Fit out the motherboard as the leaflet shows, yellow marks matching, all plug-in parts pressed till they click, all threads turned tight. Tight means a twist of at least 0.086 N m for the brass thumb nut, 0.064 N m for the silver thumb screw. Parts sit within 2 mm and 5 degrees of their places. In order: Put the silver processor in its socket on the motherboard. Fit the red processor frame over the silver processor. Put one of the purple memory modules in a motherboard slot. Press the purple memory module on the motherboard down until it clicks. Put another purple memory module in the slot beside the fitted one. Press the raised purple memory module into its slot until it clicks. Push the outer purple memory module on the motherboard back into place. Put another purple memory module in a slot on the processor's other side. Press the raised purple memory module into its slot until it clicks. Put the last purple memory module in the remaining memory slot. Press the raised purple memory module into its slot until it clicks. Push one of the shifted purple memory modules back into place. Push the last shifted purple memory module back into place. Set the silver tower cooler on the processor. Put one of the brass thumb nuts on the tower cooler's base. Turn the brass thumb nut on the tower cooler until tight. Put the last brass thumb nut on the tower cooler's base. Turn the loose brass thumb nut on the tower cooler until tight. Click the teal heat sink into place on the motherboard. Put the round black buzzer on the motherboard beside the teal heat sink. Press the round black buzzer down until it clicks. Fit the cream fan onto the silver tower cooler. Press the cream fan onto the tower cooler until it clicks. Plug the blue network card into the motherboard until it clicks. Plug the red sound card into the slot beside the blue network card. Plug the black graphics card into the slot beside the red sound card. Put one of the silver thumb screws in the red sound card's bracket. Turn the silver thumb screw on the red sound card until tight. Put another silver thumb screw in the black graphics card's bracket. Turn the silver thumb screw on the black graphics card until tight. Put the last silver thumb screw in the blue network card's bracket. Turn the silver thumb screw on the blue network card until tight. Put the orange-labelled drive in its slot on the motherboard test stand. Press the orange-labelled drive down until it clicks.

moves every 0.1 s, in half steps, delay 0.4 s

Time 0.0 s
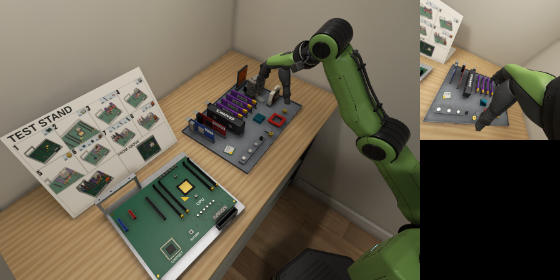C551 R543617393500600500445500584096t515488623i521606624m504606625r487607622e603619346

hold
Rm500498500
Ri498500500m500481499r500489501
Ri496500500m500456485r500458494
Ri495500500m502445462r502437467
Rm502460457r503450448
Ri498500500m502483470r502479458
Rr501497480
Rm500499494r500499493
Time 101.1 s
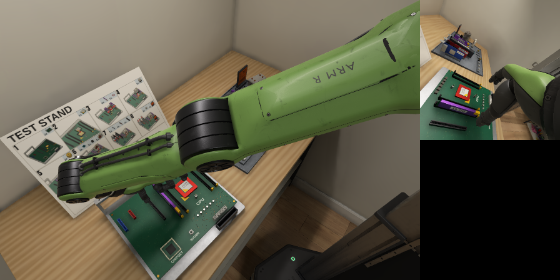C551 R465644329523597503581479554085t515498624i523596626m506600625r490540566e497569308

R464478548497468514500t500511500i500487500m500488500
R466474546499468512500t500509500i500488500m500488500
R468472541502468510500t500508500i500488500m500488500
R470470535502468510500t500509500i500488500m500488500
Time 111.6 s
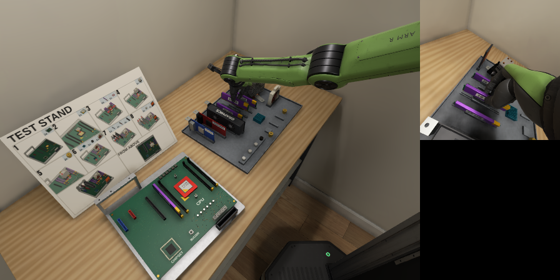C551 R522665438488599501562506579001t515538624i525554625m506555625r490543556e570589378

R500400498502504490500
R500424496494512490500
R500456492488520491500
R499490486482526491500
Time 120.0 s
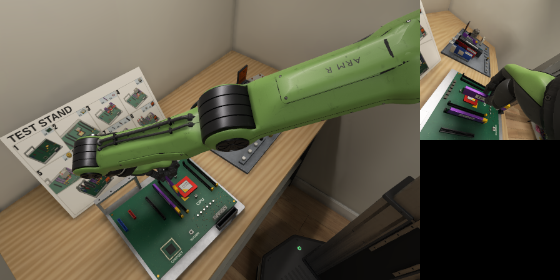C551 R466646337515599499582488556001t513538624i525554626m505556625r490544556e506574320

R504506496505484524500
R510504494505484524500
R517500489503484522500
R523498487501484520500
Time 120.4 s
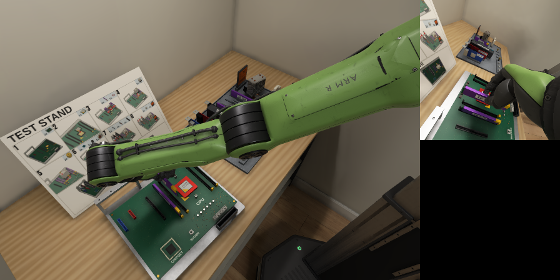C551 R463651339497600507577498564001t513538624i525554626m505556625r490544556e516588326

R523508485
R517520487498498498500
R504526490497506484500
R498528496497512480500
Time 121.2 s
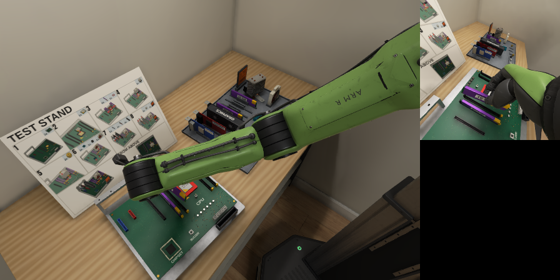C551 R468654336476597507565510575001t513538624i525554626m505556625r490544556e531600333

hold
hold
R500522500498504494500
R502540500496506490500
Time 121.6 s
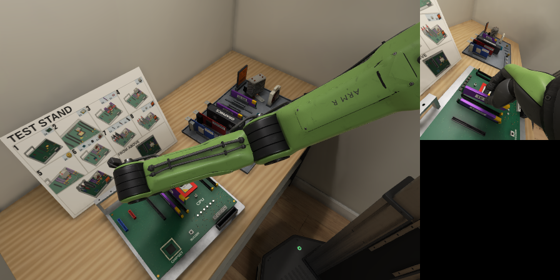C551 R468657336485599508570505571001t514538624i525554626m505556625r490544556e527598329

R502532498496504492500
hold
R500500498
hold
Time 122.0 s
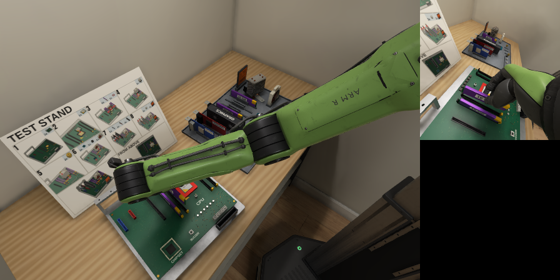C551 R468659336487599507571504571001t514538624i525554626m505556625r490544556e526597328

hold
hold
R500490500502508498500t508522491i496487495
R500482500504512496500
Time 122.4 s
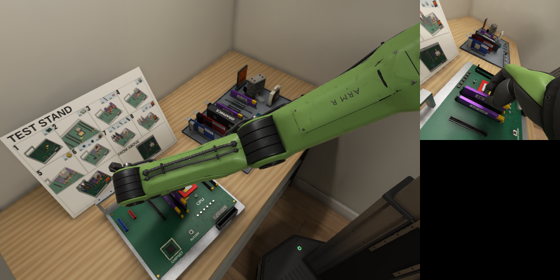C551 R468663336490599506572503569001t514538624i525554626m505556625r490544556e524596326

R500484500
hold
R502500502500502500500
hold
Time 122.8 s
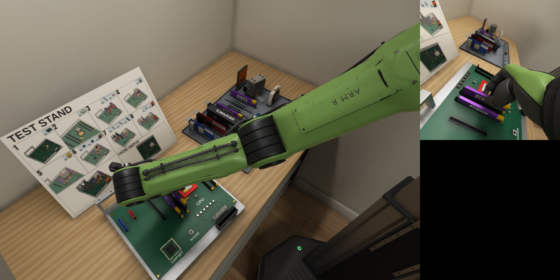C551 R468663336490599506572503569001t514538624i525554626m505556625r490544556e523595325

hold
R500488500502496502500
R502478500502492504500
R504484500502494504500
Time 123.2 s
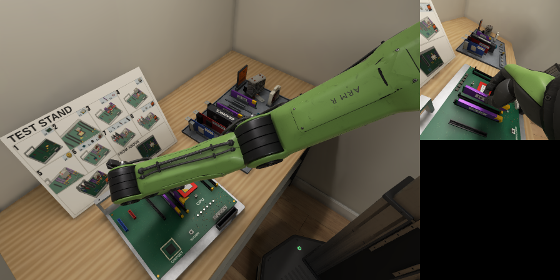C551 R468660336492599509576500565001t515538624i525554626m505555625r490544556e522594325

hold
R500500500
hold
hold
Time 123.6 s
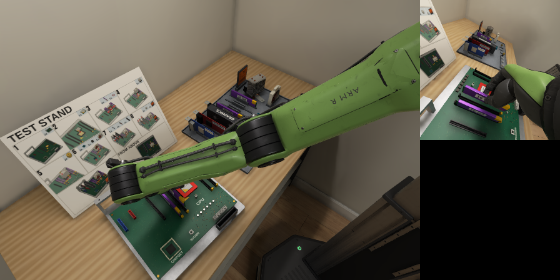C551 R468658336491599509574501567001t515538624i525554626m505555625r490544556e524596327

hold
hold
hold
Rt508523490i496486493
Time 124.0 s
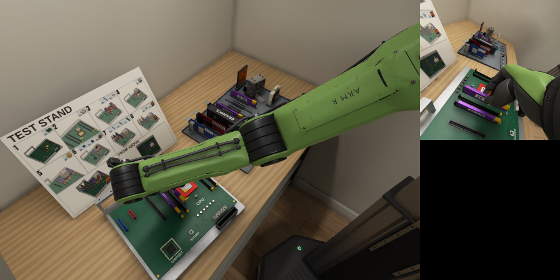C551 R468658336490599509574501568001t515538624i525554626m505555625r490544556e525596327

hold
hold
R500504498
R500516498e502518500
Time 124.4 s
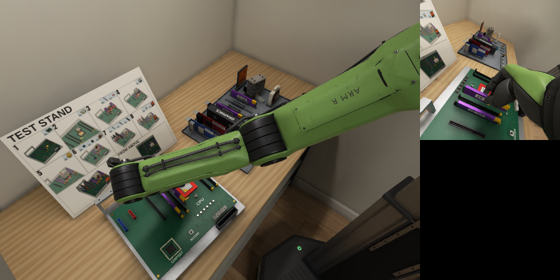C551 R468658336490599509574501568001t515538624i525554626m505555625r490544556e525596327

R500534498e502538502
R500544500e502548502
R498538500e500540502
R498526500e500528500
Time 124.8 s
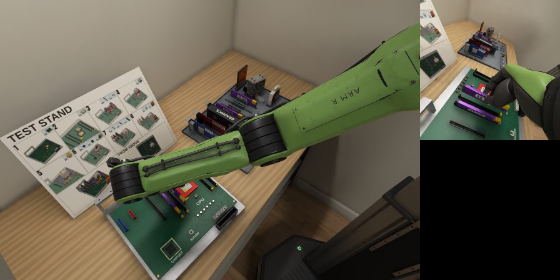C551 R468658336490599509574501568001t515538624i525554625m505555625r490544556e525596327

Re500512502
hold
hold
R500506500500500500500
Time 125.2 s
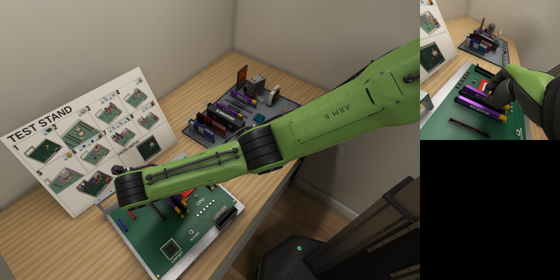C551 R469666335490599509574501568001t514538624i525554625m505555625r490544556e525605327

hold
R500504502
R500494502e502488500
R500480502e502472500
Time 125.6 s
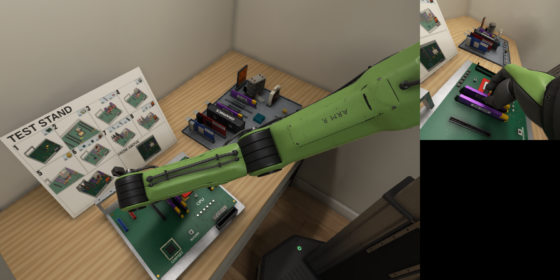C551 R468667336489599509574502568001t515538624i525554625m505555625r490544556e525606327

R500470500e500466500
R502472498e500474500
R502488500
hold
hold
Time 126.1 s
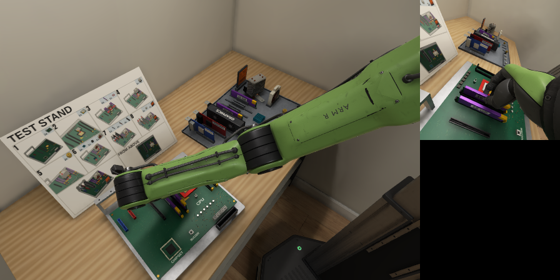C551 R468665336490599509574501568001t515538624i525554625m505555625r490544556e525604327

hold
hold
R500500496498500498500
R498502496498500494500
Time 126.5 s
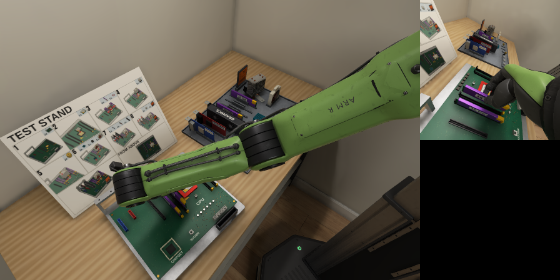C551 R468662336490599509574502568001t515538624i525554625m505555625r490544556e525600327

hold
hold
R500500498500500500500t508523490i495486494m500491496
hold
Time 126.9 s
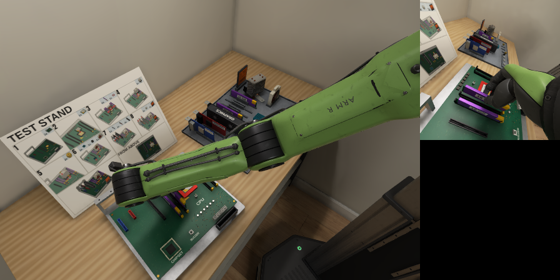C551 R468662335491599508574501568001t515538624i525554625m505555625r490544556e524600327

R500500500
R500510500e500510500
R500524500e500524500
R500530500e500532500
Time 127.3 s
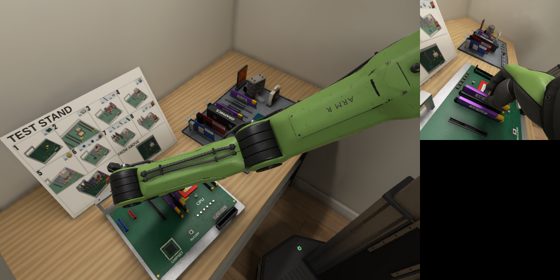C551 R468662335492599508574501567001t515538624i524555625m506555625r490544556e523599326

R500524500e500526500
hold
hold
hold
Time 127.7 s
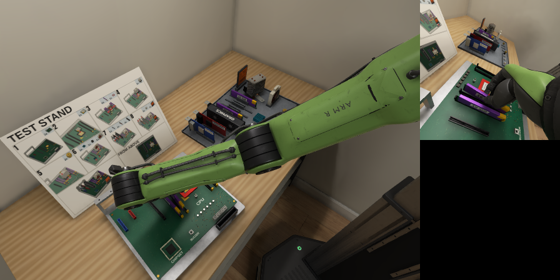C551 R468666335492599508574501567001t516538624i523555626m506555625r490544556e523601326

hold
hold
R500510500
R500514500e500508498
R500518500e500512498
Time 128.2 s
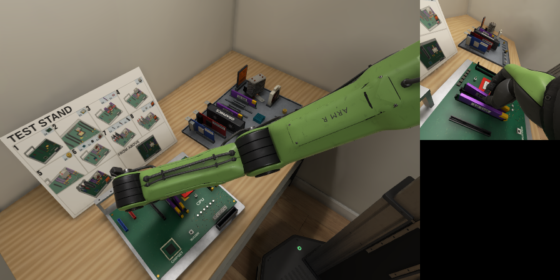C551 R468667335492599508574501567001t516539624i523555626m506555625r490544556e523605326

hold
Rt502522491i498487495m499491495
hold
hold
R500510500498504490500
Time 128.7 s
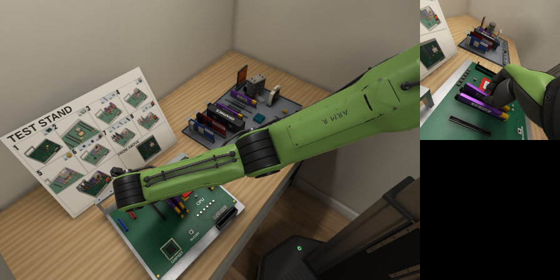C551 R468667335492599508574501567001t516539624i523555626m506555625r490544556e523606326

R498506500497506486500t502517494i497490496m500493497
R498506502498500496500t501506498i499497499m500498499
R500508502502492510500t500499500i500501500m500501500
R506506502503488518500t501499500i501502500m500501500
R508504500501488520500i500501500m500501500
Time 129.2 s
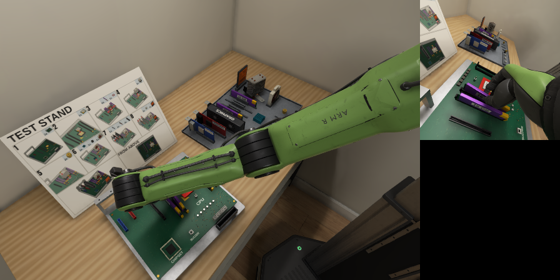C551 R468667335494599508575499566001t515539624i525555626m505555624r490544556e522605326

R506504500501492514500
R502502500
R496500500500502494500m500499500
R492500502499508486500
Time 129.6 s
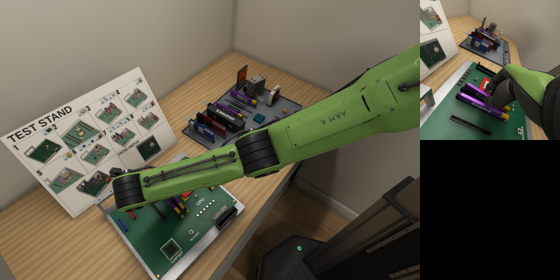C551 R468667335490599508572502569005t515537624i525557626m505556625r490544556e524607327

R492502502499510484500t500501499
R494500500497510484500
R498496498497510482500
R502494498497510482500i500499499
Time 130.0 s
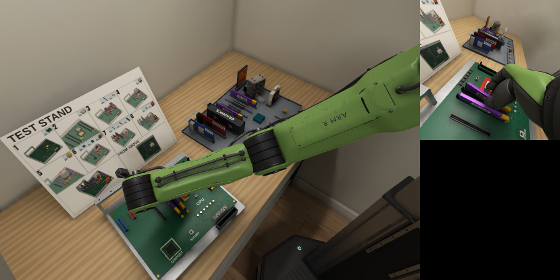C551 R468667336485599508570505571006t515536624i524558626m505556625r490544556e527609329

R500488500497510484500m500498499
R498480500497510486500
R496468500495512486500i500501501
R498464502493512484500m500498499
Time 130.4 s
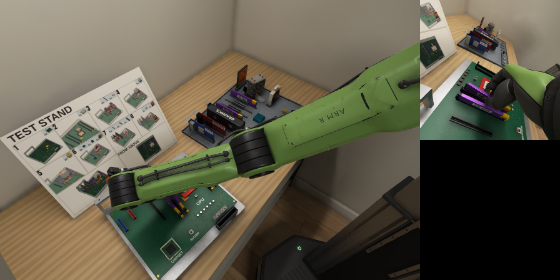C551 R467667336498600507576497565006t515536624i524558626m505557625r490544556e519603324

R500474502494508490500i500501500m500501500r500498504
Rt500499501m501502501r500499505
Rr500499505
Ri499500500m501502501r500499505
